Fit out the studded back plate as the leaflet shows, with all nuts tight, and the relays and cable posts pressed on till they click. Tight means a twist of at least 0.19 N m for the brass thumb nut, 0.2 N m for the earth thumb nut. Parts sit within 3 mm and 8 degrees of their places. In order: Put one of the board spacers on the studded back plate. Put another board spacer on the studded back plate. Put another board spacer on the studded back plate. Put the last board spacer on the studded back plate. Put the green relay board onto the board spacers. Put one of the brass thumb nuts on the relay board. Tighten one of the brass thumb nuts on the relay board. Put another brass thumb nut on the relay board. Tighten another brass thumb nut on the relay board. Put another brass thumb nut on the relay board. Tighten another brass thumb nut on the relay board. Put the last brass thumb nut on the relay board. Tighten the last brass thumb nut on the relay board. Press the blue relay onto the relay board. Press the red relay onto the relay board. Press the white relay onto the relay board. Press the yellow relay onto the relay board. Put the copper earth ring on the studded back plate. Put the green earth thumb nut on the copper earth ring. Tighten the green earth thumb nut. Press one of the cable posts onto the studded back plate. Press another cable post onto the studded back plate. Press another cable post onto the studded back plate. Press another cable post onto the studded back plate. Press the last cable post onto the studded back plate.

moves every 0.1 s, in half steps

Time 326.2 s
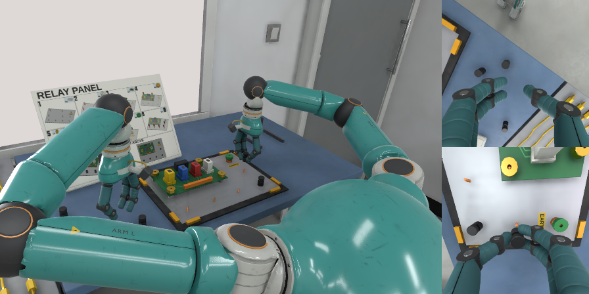C527 R533638507500600500441500581007t500488644i512512646m488511646e607593506 L455626412500600500461500408024t500521645i512480647m488480646e442582340

hold
hold
hold
hold
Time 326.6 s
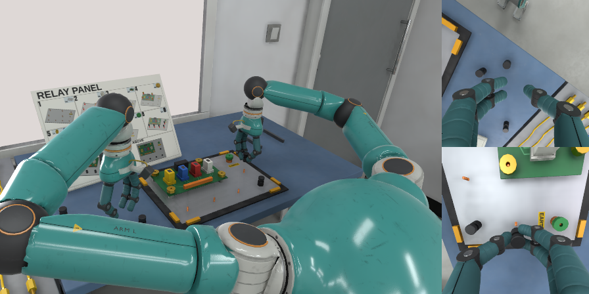C527 R533639507500600500441500581007t500488644i512512646m488511646e607593507 L455626412500600499461500408024t500521645i512480647m488480646e442583341

hold
hold
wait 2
R500502500
R500506500
